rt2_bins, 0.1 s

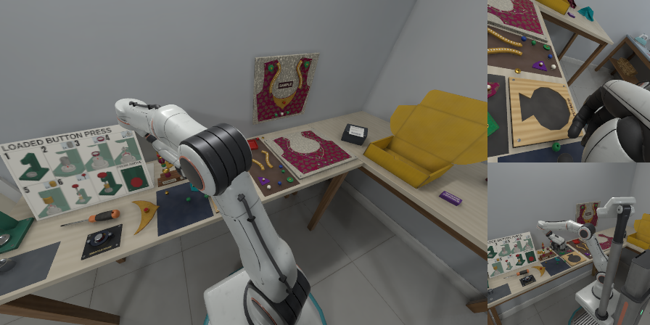R 532 91 113, -1 -3 -100, -68 -73 3, 13, tips 24 42 155, 25 91 157, 9 62 105, -14 57 94, -30 55 85. Base. Camera 17 119 595, 67 -34 -66, -45 -89 0

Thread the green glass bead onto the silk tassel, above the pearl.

0 123 127 123 128 128 105 231 128 128 128 128 128 128 128 128 128 128 128 128 128 128 128 128 128 128
